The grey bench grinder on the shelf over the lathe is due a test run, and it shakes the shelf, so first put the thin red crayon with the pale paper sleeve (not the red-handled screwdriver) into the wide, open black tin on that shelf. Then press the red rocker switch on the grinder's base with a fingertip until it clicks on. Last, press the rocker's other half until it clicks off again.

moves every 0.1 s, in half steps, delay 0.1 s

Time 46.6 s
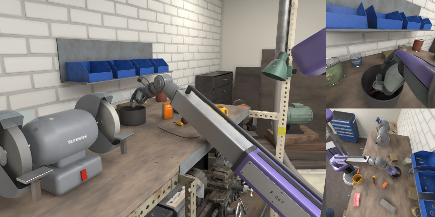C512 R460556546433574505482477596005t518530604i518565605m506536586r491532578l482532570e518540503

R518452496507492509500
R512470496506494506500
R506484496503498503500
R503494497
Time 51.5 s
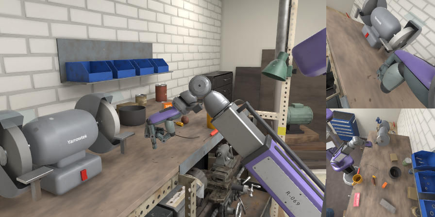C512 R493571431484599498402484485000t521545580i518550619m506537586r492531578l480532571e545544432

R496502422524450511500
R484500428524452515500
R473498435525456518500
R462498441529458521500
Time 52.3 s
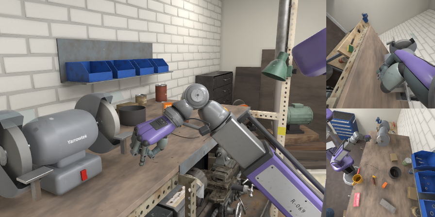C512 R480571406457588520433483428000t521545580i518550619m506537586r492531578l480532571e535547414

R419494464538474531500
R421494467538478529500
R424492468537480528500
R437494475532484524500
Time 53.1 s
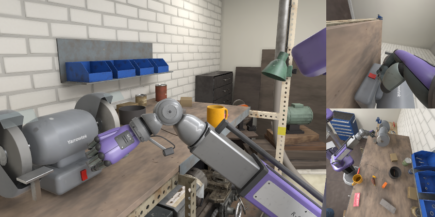C512 R454568396428559535456500410000t521545580i518550619m506537586r492531578l480532571e521551403

hold
hold
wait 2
R503498503
R502498505
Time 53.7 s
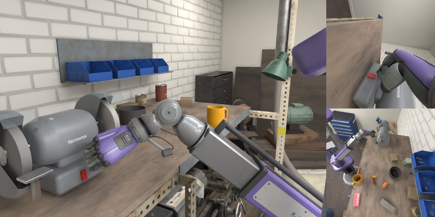C512 R454568396427559536456500410000t521545580i518550619m506537586r492531578l480532571e521551403

hold
hold
hold
R496514505
R491530507
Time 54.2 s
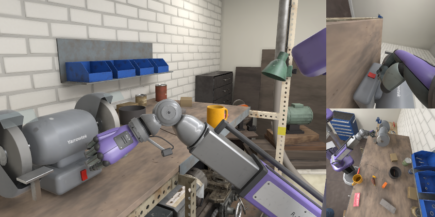C512 R454569396427559536456500410000t521545580i518550619m506537586r492531578l480532571e521552403

R486542510
R485542512
R484526514
R483512511
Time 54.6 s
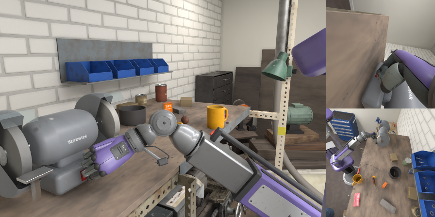C512 R450577399427559536456500410000t521545580i518550619m506537586r492531578l480532571e518559405

R486500510
R488498510
hold
hold
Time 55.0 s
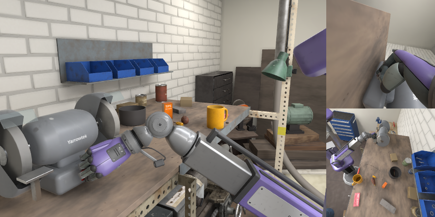C512 R449577399427559535456500410000t521544580i519548619m506537586r492531578l480532571e516559406

Ri499503501
hold
Ri499504501
Ri498504501
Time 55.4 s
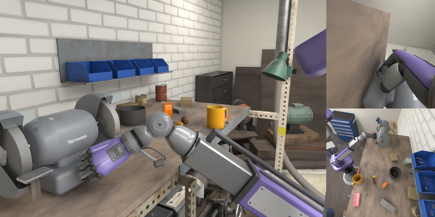C512 R449577399427559535456500410000t521544580i518548619m506537586r492531578l480532571e516559406

hold
Ri498505501
hold
hold
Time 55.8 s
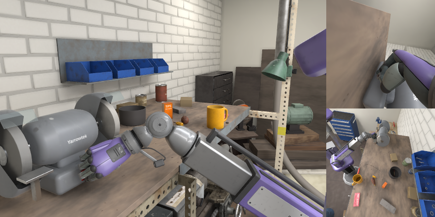C512 R449577399428559535456500410000t521544580i518548619m506537586r492531578l480532571e516559406

Ri498506502
hold
hold
Ri498506502
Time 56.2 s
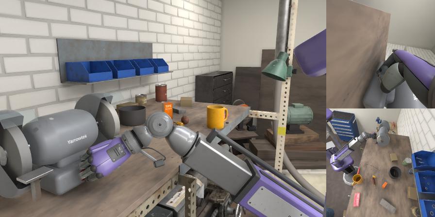C512 R449577399428559535456500410000t521544580i518548619m506537586r492531578l480532571e516559406

Ri498507502
hold
hold
hold
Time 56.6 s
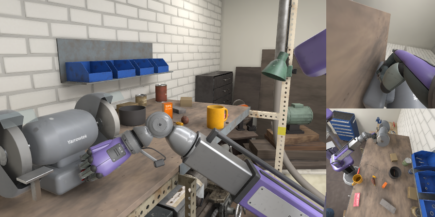C512 R449577399428559535456500410000t521544580i518549619m506537586r492531578l480532571e516559406

Ri498507502
R497496508
R508496501i498508502
R514486497
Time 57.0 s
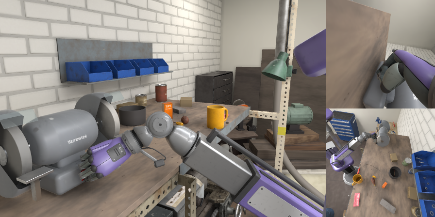C512 R449577399428559535456500410000t521544580i518550619m506537586r492531578l480532571e516559406

R515472495
R507468498i500497499
R495478507i501494498
R487490512
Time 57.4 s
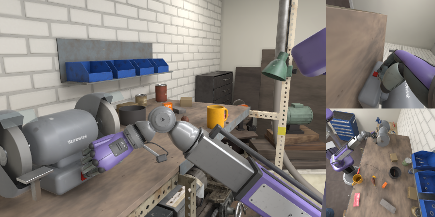C512 R450573399427559536456500410000t521544580i517553620m506537586r492531578l480532571e517555405

R485496512
R490500511i500501501
R491500512
Ri499502501
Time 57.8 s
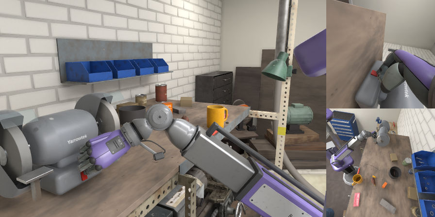C512 R449572399427559535456500410000t521544580i518549619m506537586r492531578l480532571e516554406

Ri499501500
hold
Ri500501500
Ri500499500
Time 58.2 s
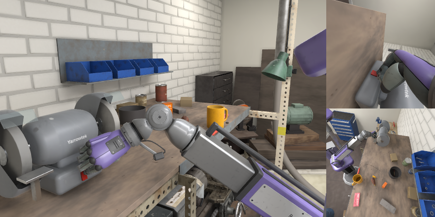C512 R449572398427559535456500410000t521544580i518548619m506537586r492531578l480532571e516554406

Ri499501501
hold
hold
Ri499502500
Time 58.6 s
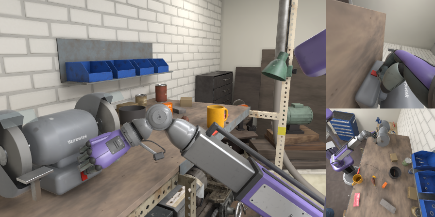C512 R449572398427559535456500410000t521544580i518548619m506537586r492531578l480532571e516554406

Ri499502500
Ri499503501
hold
hold
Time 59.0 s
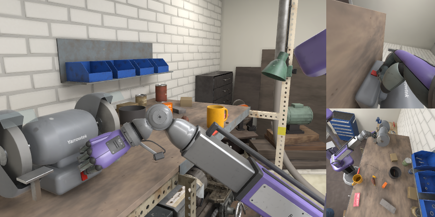C512 R449572399427559535456500410000t521544580i518549619m506537586r492531578l480532571e516554406

hold
Ri499503501
hold
Ri499504501
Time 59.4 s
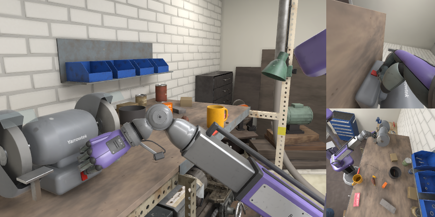C512 R449572399427559535456500410000t521544580i518549619m506537586r492531578l480532571e516554406

R497500509i499504501
R510498502i499504501
R527490491
R547470475
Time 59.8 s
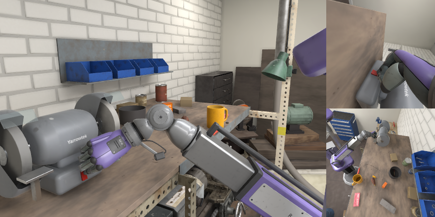C512 R450572398428559536456500410000t521544580i517552620m506537586r492531578l480532571e518554405

R562448465i500498499
R561436467
R553434472
R537446481i500498499
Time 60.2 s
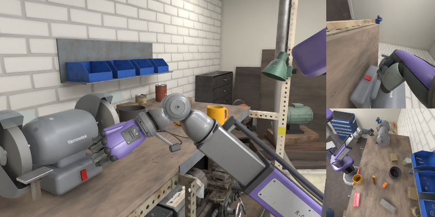C512 R461561392427559536456500410000t521544580i518550619m506537586r492531578l480532571e527545399

R526462488i500497499
hold
R507492498
hold
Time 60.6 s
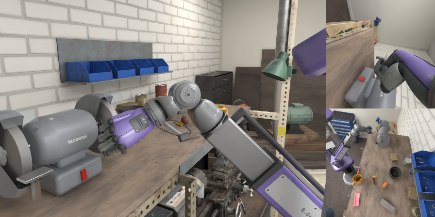C512 R465556390427559536456500410000t521544580i518547618m506537586r492531578l480532571e530541398

hold
Ri500501500
hold
Ri500500501
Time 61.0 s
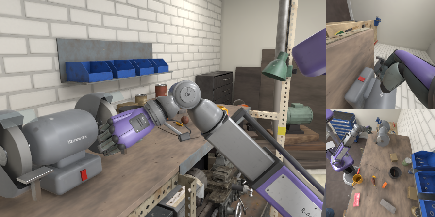C512 R465556390427559536456500410000t521544580i518548618m506537586r492531578l480532571e530541398

hold
hold
Ri500502501
hold
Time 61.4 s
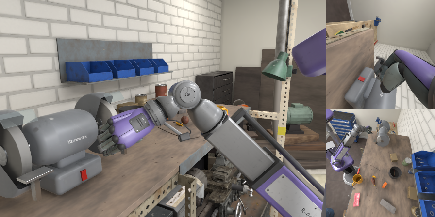C512 R465556390427559536456500410000t521544580i518548619m506537586r492531578l480532571e530541398

hold
hold
hold
hold
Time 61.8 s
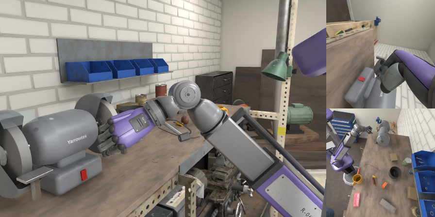C512 R465556390427559536456500410000t521544580i518550619m506537586r492531578l480532571e530541398

hold
hold
hold
hold
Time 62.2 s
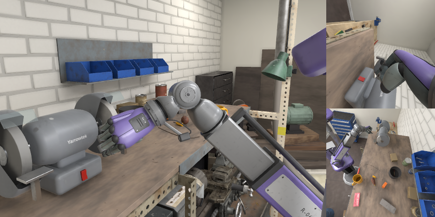C512 R465556390427559536456500410000t521544580i518550619m506537586r492531578l480532571e530541398

hold
hold
hold
hold
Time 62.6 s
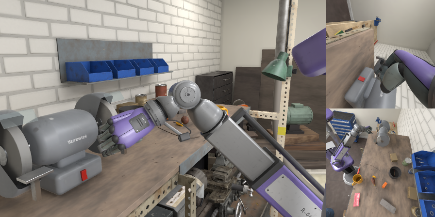C512 R465556390427559536456500410000t521544580i518550619m506537586r492531578l480532571e530541398

hold
hold
hold
hold
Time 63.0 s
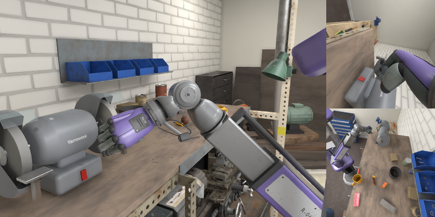C512 R465556390427559536456500410000t521544580i518550619m506537586r492531578l480532571e530541398

hold
hold
hold
hold
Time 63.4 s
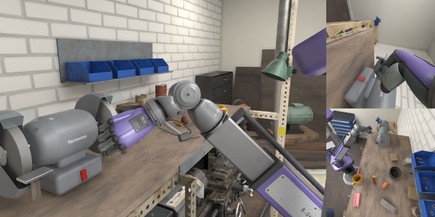C512 R465556390427559536456500410000t521544580i518550619m506537586r492531578l480532571e530541398

hold
hold
hold
hold
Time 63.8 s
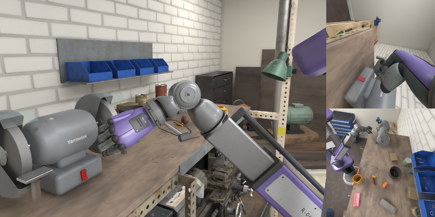C512 R465556390427559536456500410000t521544580i518550619m506537586r492531578l480532571e530541398

Rt499500506i499508502m500501504r500500501
Rt497491525i499525504m499513520r499504514l500501506
Rt495467540i501542502m498533533r497521534l497510522
Rt495449534i503541498m498552531r495555541l493540534
